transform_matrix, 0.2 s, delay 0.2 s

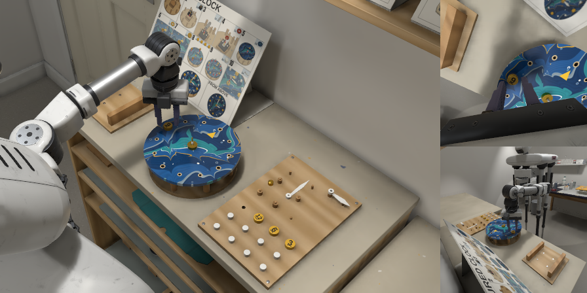R 787 252 84, 0 0 -100, 53 -85 0, 33. Base. Camera 23 -420 1020, 58 39 -72, 57 -82 2
matrix: 0.847 0.532 -0.001 0.787 0.532 -0.847 -0.003 0.252 -0.002 0.002 -1.000 0.084; gripper: 0.033
base: 0.000 0.000 0.000

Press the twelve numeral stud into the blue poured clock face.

matrix: 0.847 0.532 -0.002 0.768 0.532 -0.847 -0.002 0.167 -0.003 0.001 -1.000 0.113
